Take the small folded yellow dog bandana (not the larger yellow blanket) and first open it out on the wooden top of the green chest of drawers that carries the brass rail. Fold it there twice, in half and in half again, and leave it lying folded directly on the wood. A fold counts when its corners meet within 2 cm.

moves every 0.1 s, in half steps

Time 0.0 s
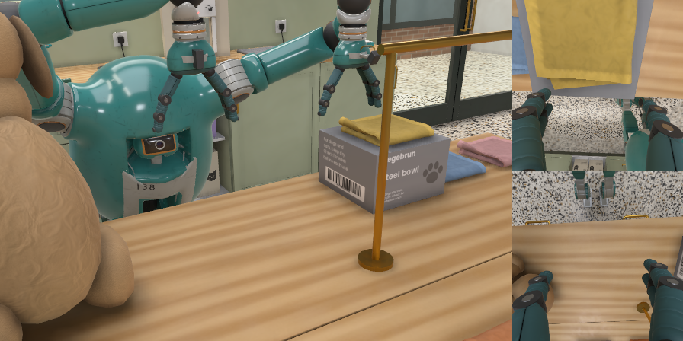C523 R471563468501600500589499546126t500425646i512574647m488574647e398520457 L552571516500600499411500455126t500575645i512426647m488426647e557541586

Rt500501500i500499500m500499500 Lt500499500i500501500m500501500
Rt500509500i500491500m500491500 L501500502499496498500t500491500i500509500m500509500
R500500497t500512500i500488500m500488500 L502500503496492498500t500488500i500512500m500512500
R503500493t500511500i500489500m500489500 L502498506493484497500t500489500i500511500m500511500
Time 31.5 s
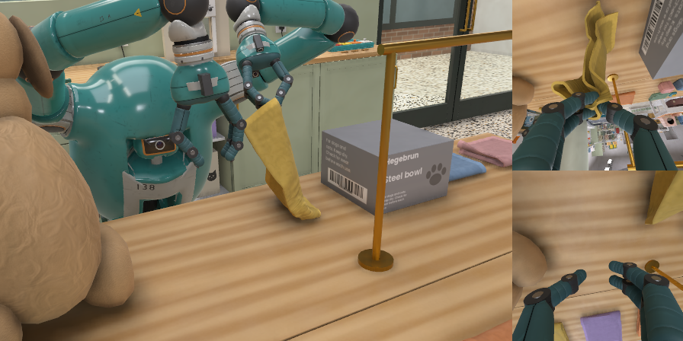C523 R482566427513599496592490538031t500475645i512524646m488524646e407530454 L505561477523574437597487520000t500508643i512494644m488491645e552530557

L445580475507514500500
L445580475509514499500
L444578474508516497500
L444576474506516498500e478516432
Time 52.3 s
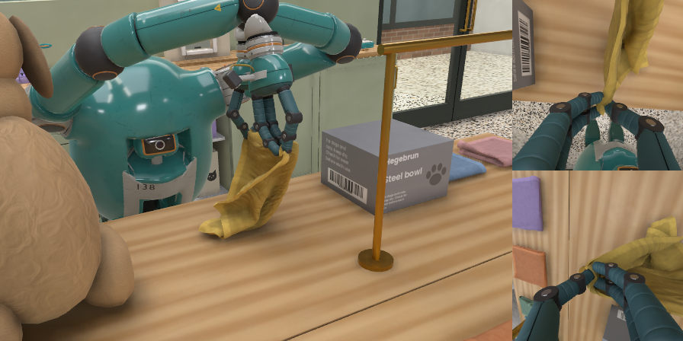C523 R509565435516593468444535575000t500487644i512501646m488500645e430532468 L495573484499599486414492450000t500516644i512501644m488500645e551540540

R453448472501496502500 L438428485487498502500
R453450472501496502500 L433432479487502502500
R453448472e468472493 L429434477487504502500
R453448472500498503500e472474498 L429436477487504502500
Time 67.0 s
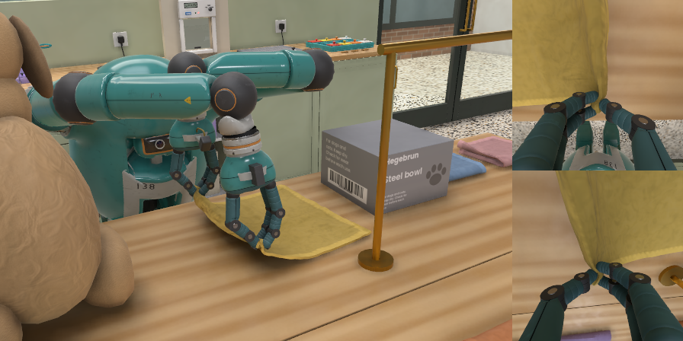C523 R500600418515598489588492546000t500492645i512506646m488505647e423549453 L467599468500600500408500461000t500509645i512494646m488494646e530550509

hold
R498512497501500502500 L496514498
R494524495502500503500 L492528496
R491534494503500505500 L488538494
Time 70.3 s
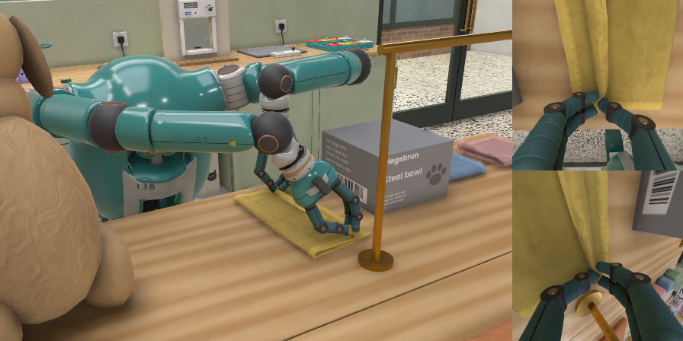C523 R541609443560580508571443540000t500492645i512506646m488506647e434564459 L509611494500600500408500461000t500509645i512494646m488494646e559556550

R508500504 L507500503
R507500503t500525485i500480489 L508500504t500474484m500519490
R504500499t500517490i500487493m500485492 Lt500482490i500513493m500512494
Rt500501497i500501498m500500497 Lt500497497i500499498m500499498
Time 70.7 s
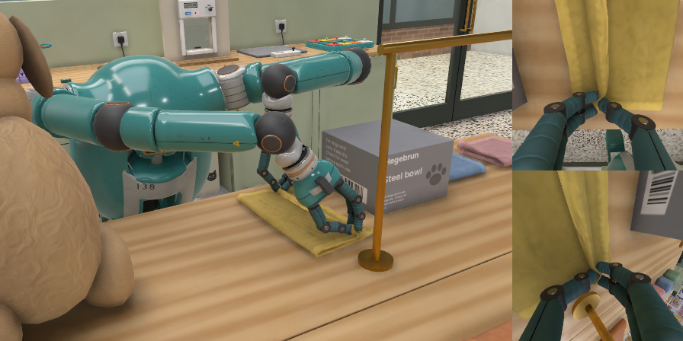C523 R542609444560580508571443540000t500492645i512506646m488506647e435564461 L510610494500600500408500461000t500509645i512494646m488493646e560556551

Rt500490500i500511500m500511499 Lt500509500i500490500m500490500
Rt500488501i500512500m500513499 Lt500511501i500488501m500488501
Rt500487502i500512501m500513500 Lt500512501i500489501m500488501
Rt500493502i500505501m500506501 Lt500509501i500494501m500494501
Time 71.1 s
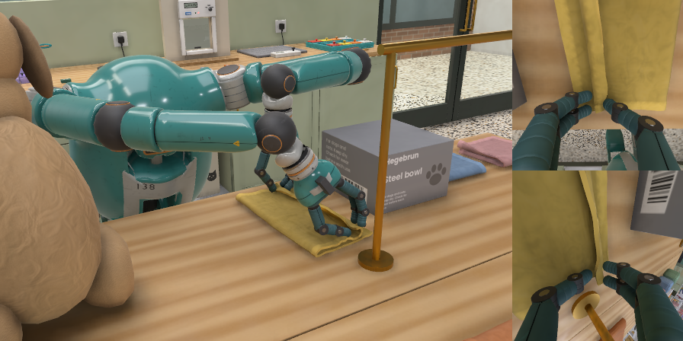C523 R542609443560580508571443540017t500483645i512517646m488517646e436564461 L510611494500600500408500461018t500518645i512483646m488483646e560556551

Rt500495501 Li500499500m500499500
Rt500498501 Lt500501500m500501500
Rt500503499i500496499m500497499 Lt500494499i500504499m500503499
Rt500505499i500495499m500496499 Lt500490497i500506498m500505498
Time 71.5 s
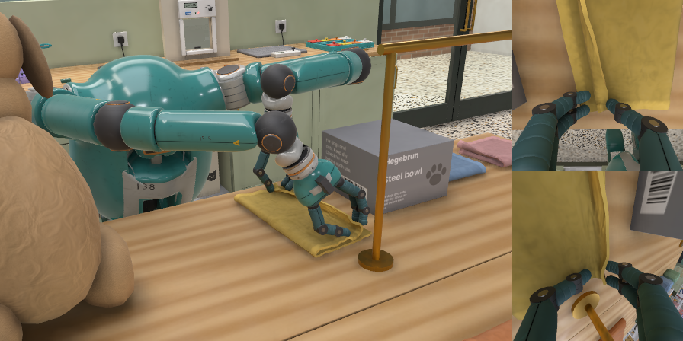C523 R542609443560580508571443540017t500483644i512517647m488518646e436564461 L510611494500600500408500461020t500519645i512483646m488482646e560556551

Ri500496499 Lt500488496i500508497m500507498
R501500502t500501500
Lt500498500i500502500m500502500
R501496502t500499501 Lt500502502i500499501m500499501
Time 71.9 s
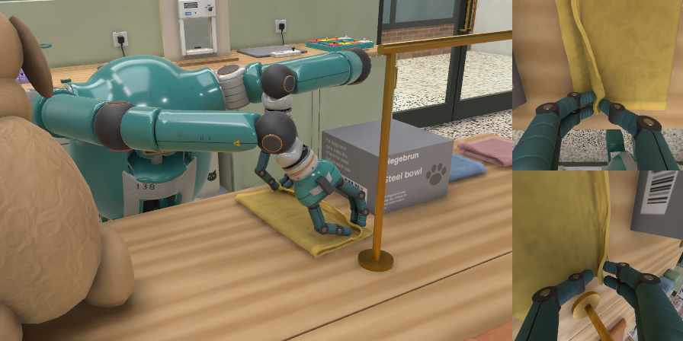C523 R542609443560580508571443540012t500486644i512515646m488515646e436564461 L510611494500600500408500461006t500511642i512488644m488487645e560556551

R504486502t500499501i500501500m500501500 L501492502t500503502
R505472504501502502500t500499501 L505484504i500498501
R499458513502506506500t500497501i500503501m500503501 L509472506t500502501m500499501
R488450518505514514500t500493501i500507501m500506501 L513462511
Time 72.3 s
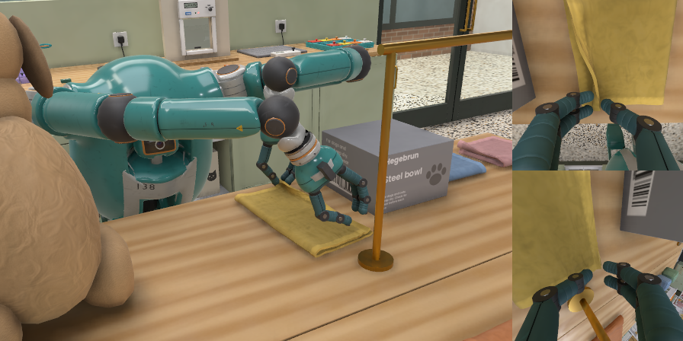C523 R542602446557582507575445537016t500483645i512516646m488517646e437561463 L512606495500600500408500461010t500513644i512487645m488486646e560554552

R471458525509524523500t500490501i500509501m500508501e501450512 L515458524t500502501i500499501m500499501
R458472530512532531500t500492500m500507500e500452510 L518460539t500505501i500495501m500496501
R452480532512536533500e500456514 L520464552t500505501
R450482533510536535500 L519470558m500497500
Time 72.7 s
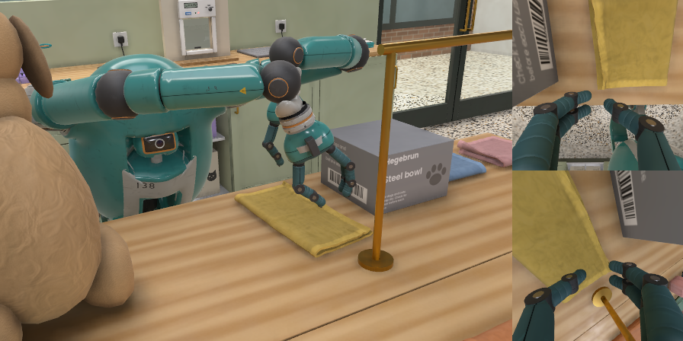C523 R533596452539592503591461512032t500475646i512524647m488524647e437550465 L516597504500600499408500461018t500518645i512483646m488483647e560550562

R450486536507538534500t500499500 L519474560
R452488539506540533500 L520474559
R452494547504546527500 L525474559502498499500
R451500552503550518500e478460496 L529474558502496499500
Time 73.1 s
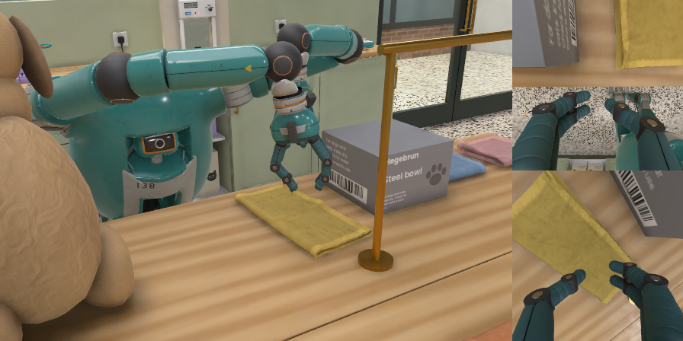C523 R521594462518598498596482480033t500474646i512525647m488525647e437544468 L521592518500600500408500460020t500519645i512482647m488482647e560547579

R451508559503554510500 L534476554500490500500
R452514567502558506500 L537478552500482500500
R454516570501558504500 L540480550502480499500
R456520569500558503500e483460510 L541482547503480500500
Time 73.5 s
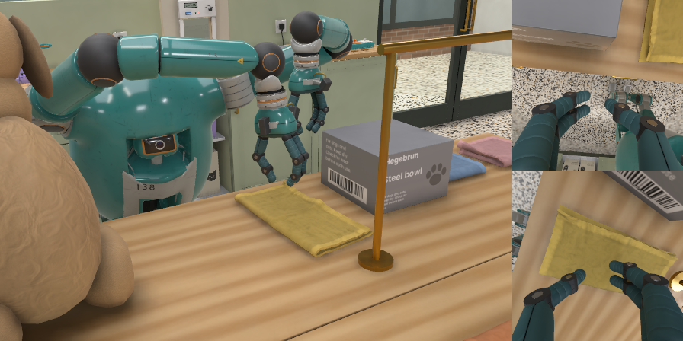C523 R511597476512599493580486441033t500474646i512525647m488525647e431535467 L530587529500600500414500449020t500519645i512482647m488482647e556546596

R458518565500556503500e488460518 L536486540501482502500
R461514560498552501500e495466521 L530488532500486500500
R471512545500540500500e497476517 L521492522502490499500
R482506530500526500500 L515494514502494499500
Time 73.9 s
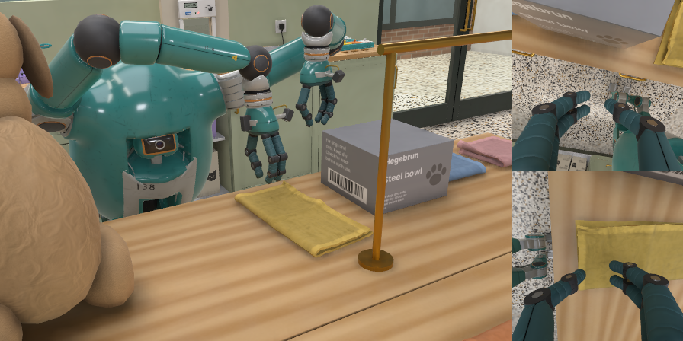C523 R503600488508599488555486418033t500474646i512525647m488525647e429527471 L536584536500600500420500440020t500519645i512482647m488482647e551546606

R490504514
hold
L500500500
hold
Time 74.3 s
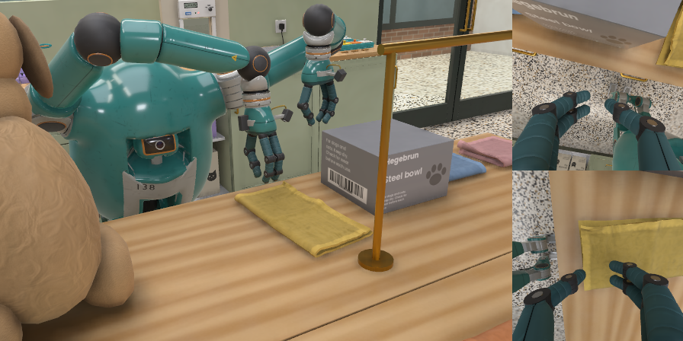C523 R503601489508599488553486416033t500474646i512525647m488525647e429526472 L536584536500600500420500440020t500519645i512482647m488482647e551546607

R500502500
R501512502500502500500
R501524504
R502532506
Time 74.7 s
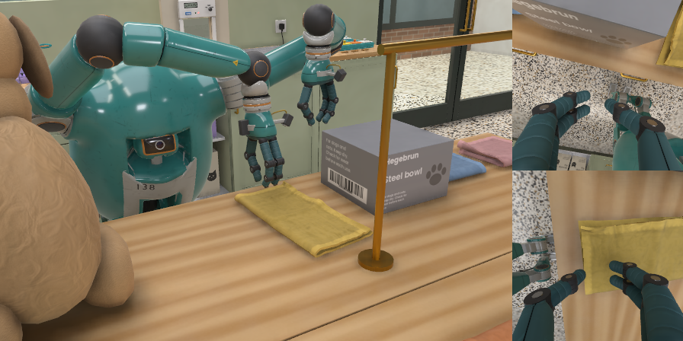C523 R503604490507599488552486416033t500474646i512525647m488525647e430527472 L536584536500600500420500440020t500519645i512482647m488482647e551546607

R503536508
R501534509
R500528507
R500516503
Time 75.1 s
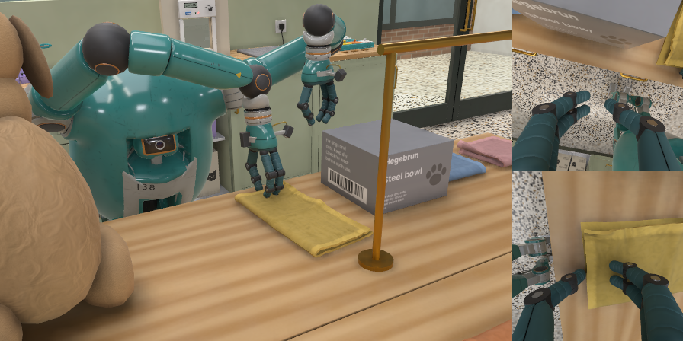C523 R503611491507599488552486416033t500474646i512525647m488525647e432530471 L536584536500600500420500440020t500519645i512482647m488482647e551546607

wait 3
R502502499
R502504499
R500506500
R500508500i500501499
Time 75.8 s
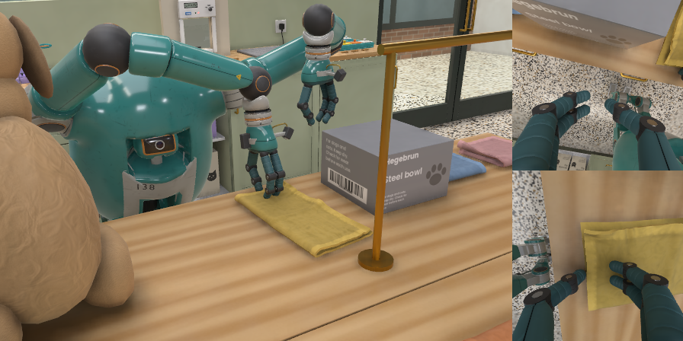C523 R503612491508599488552486416033t500475645i512525647m488525646e432531471 L536584536500600500420500440020t500519645i512482647m488482647e551546607

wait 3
Rt500503500i500497500m500496500
Rt500504500i500496500m500495500
R502506499
Rt500504500i500496500m500495500
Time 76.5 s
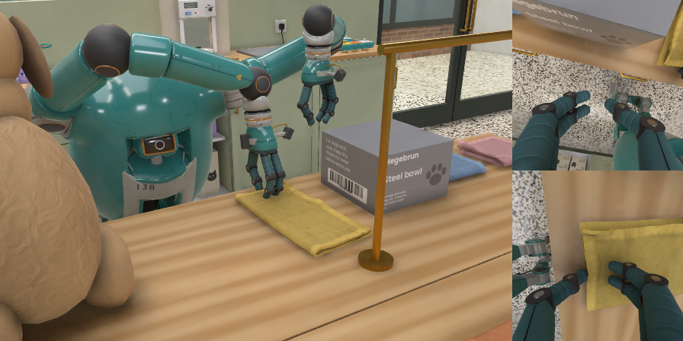C523 R503612491508599488552486416028t500478645i512523646m488522647e433531471 L536584536500600500420500440020t500519645i512482647m488482647e551546607

Rt500504500i500496500m500495500
Rm500495500
R500506500t500504501i500496501m500495500
Rt500504501i500496501m500494500
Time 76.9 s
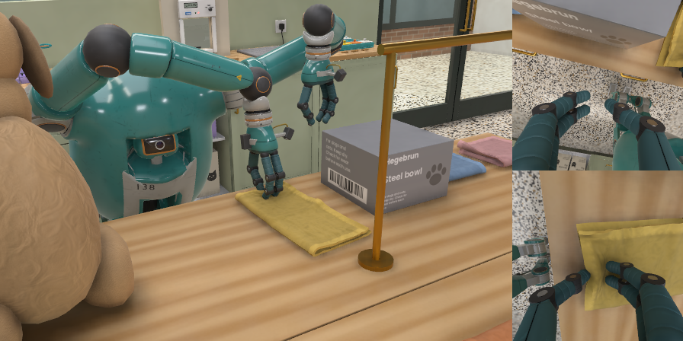C523 R503612491508599488552486416020t500481645i512519646m488518647e433531471 L536584536500600500420500440020t500519645i512482647m488482647e551546607

Rt500504500i500495500
R500508500t500505500i500494500m500494500
Rt500505500i500494500m500494500
Rt500505500i500494500m500493500
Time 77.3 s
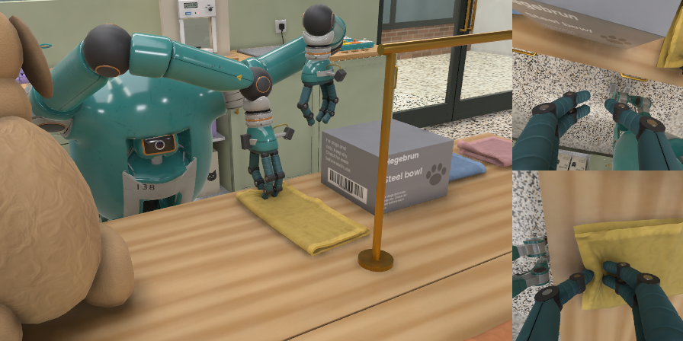C523 R504612491508599488552485416011t500486646i512515647m488514647e433531471 L536584536500600500420500440020t500519645i512482647m488482647e551546607

Rt500505500i500494499m500493499
R497508502t500506500i500493499m500497499
R497508502t500506499i500493499
Rt500503499i500498499m500496498
Rt500512494i500490496m500487495
Rt500522488i500482492m500479491
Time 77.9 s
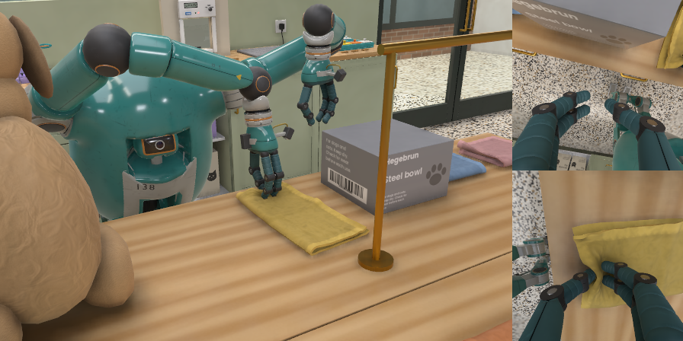C523 R503612491508599488552485416005t500490646i512513647m488513647e433531471 L536584536500600500420500440020t500519645i512482647m488482647e551546607

R498506501t500528483i500476489m500474488
Rt500526484
R498508501i500479490
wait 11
R504496492505500504500
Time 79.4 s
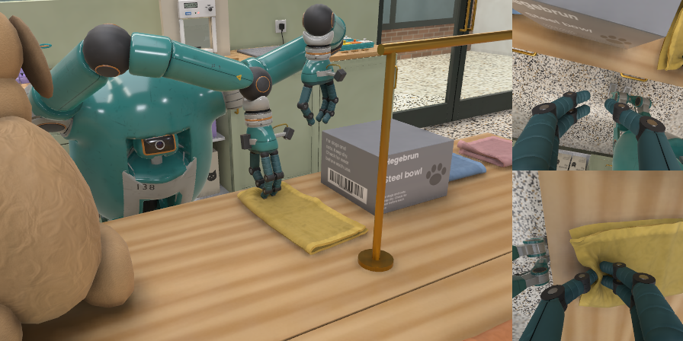C523 R504612491508599488552485416001t500493645i512510646m488511647e433531471 L536584536500600500420500440020t500519645i512482647m488482647e551546607

R512482479510500507500
R522466465514500510500
R527454456514500510500
R533450447511500505500
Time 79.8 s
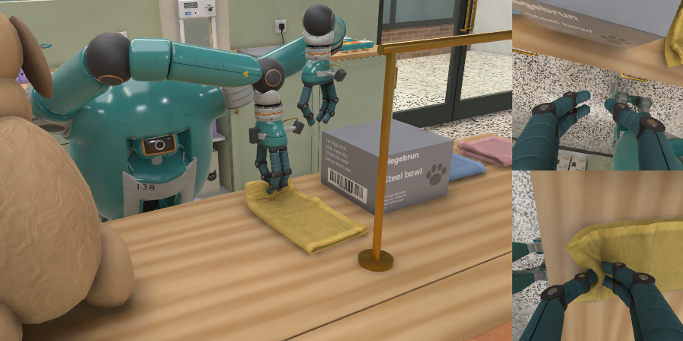C523 R508605484502600497553496415001t500492645i512510646m488511647e434535470 L536584536500600500420500440020t500519645i512482647m488482647e551546607

R539450440
R543458433498500497500
R548470426494500495500e533520533
R545494426488500487500e526516519
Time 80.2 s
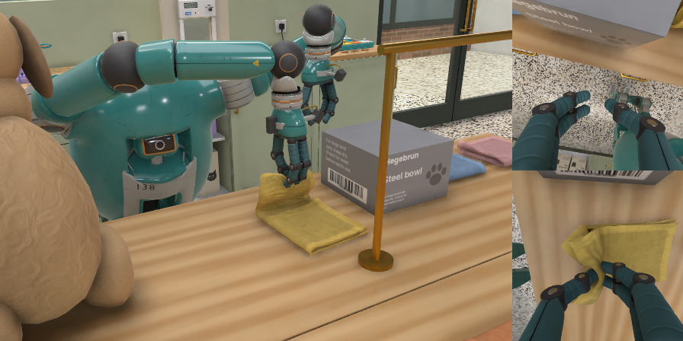C523 R517596469503600497553496415001t500492645i512510646m488510647e440540474 L536584536500600500420500440020t500519645i512482647m488482647e551546607

R543518433482500481500
R538536436482500481500
R535542443483500480500
R529538452486500483500
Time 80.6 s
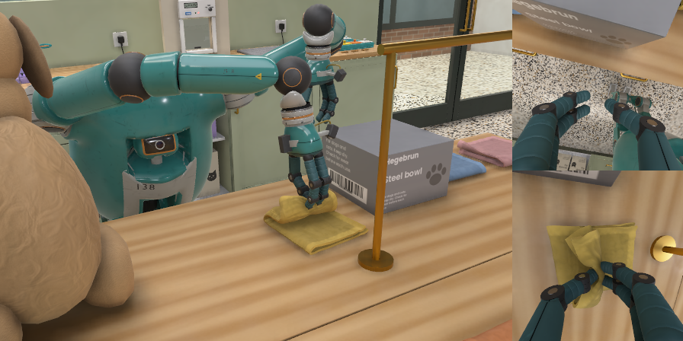C523 R526602455517597484551478417000t500493645i512510646m488511647e441545473 L536584536500600500420500440020t500519645i512482647m488482647e551546607

R525530460488500487500
R521524468489500488500
R516520474490500490500
R508510484
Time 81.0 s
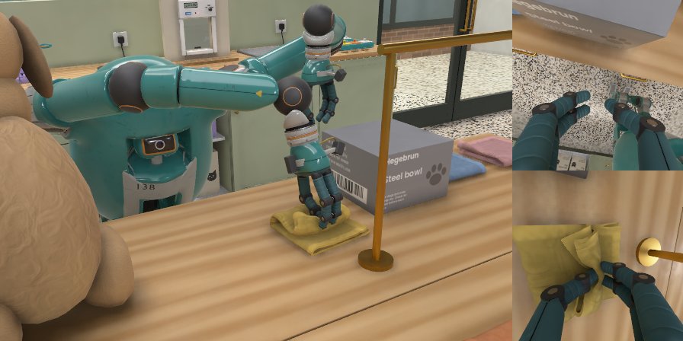C523 R530607447525594476549466419000t500493644i512510646m488511647e441549471 L536584536500600500420500440020t500519645i512482647m488482647e551546607

hold
R503500500499500498500
hold
R500500500
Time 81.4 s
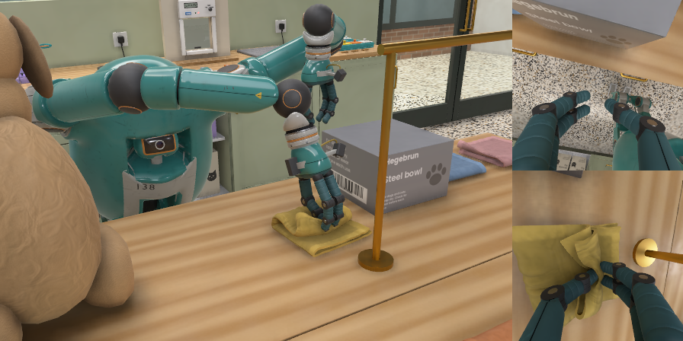C523 R531608446527593475548465420000t500493644i512510646m488511647e441549471 L536584536500600500420500440020t500519645i512482647m488482647e551546607

hold
hold
R502492499
R502482496
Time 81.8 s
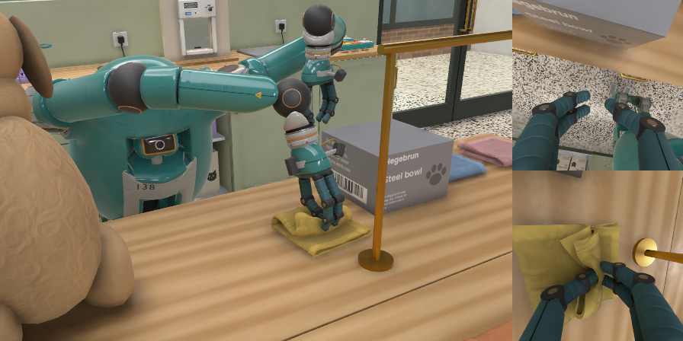C523 R531607446526593475548465420000t500493644i512510646m488511647e441549471 L536584536500600500420500440020t500519645i512482647m488482647e551546607

R505482494
R506488491
R504502492
R504512495
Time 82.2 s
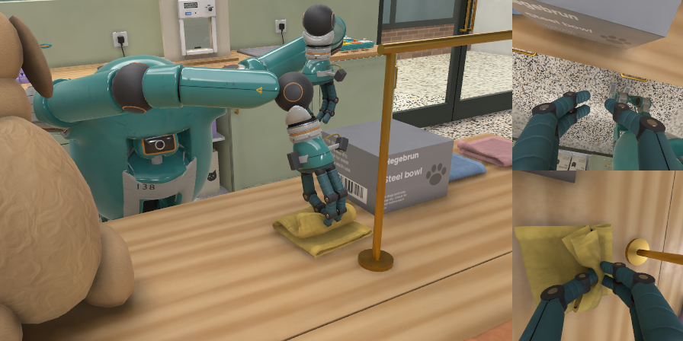C523 R532605445526593475548465420000t500493644i512510646m488511647e443550473 L536584536500600500420500440020t500519645i512482647m488482647e551546607

R502512496
hold
hold
hold
R500502500
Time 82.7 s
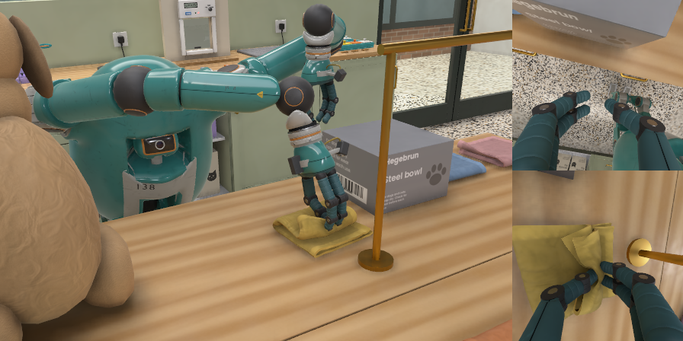C523 R532606444527593475548465420000t500493644i512510646m488511647e443551473 L536584536500600500420500440020t500519645i512482647m488482647e551546607

R498504501
R500504503
R498504501t500524485
Rt500516490i500486493m500483492
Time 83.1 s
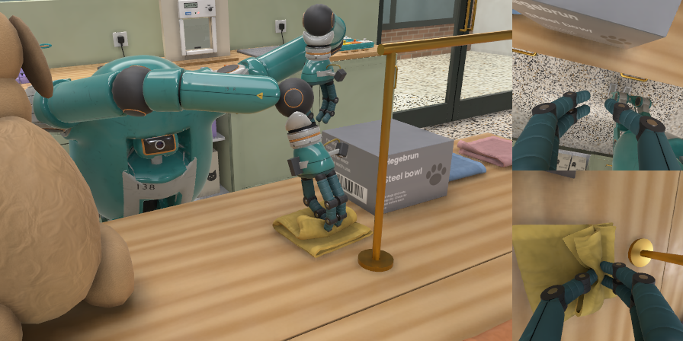C523 R532607445527593475548465420000t500493644i512510646m488511647e443551473 L536584536500600500420500440020t500519645i512482647m488482647e551546607

Rt500500498i500498498m500497497
Rt500489501i500507500m500506499
Rt500488501i500508500m500508499
Rt500488502i500508501m500508500
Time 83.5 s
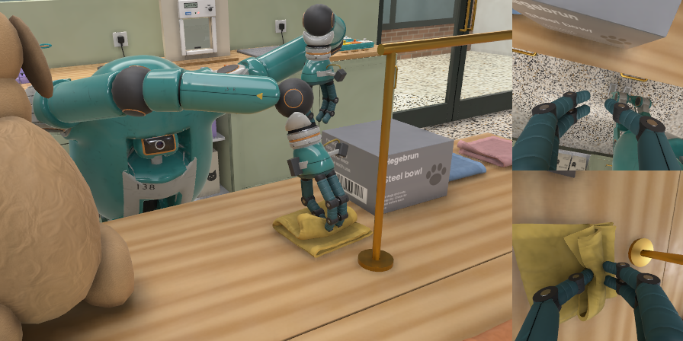C523 R532607445527593475548465420016t500483645i512516646m488516646e443551472 L536584536500600500420500440020t500519645i512482647m488482647e551546607

Rm500504500
Ri500501500m500501500
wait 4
Rt500499500
hold
R500498500
R503486498t500499500
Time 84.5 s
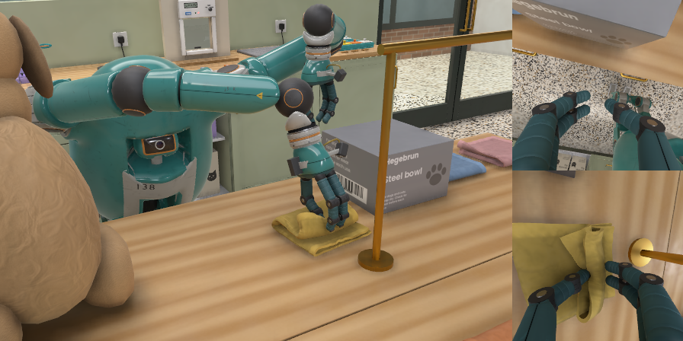C523 R532606444527593475548465420022t500479645i512518646m488519646e443550472 L536584536500600500420500440020t500519645i512482647m488482647e551546607

R504468492501500502500t500500501
R492446489505500504500t500501500
R475434489507500507500t500503499i500498500m500499500
R444436491512500513500t500502499i500499500e480458490
